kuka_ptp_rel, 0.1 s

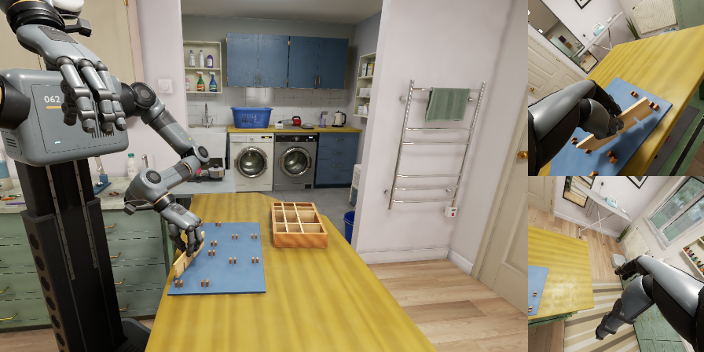R joints 60 73 -22 111 -107 96 -137, 516 -188 1318, 0 0 -100, 100 0 0, 96, tips 17 -13 122, 29 106 123, 6 107 125, -18 107 121. L joints 25 36 -72 116 -9 -91 94, 453 50 931, 9 2 -100, -96 -25 -9, 0, tips 16 -38 123, 24 -54 125, 6 -54 124, -13 -41 58. Torso joints 789. Base. Camera 960 -423 1363, -46 84 -30, 87 49 2

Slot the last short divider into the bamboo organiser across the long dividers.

L: PTP_REL {A1 0.39, A2 0.38, A3 1.26, A4 2.16, A5 0.99, A6 -1.42, A7 -1.53}
L: SET_ring({ring_x -0.1, ring_y -0.9, ring_z -1.1})
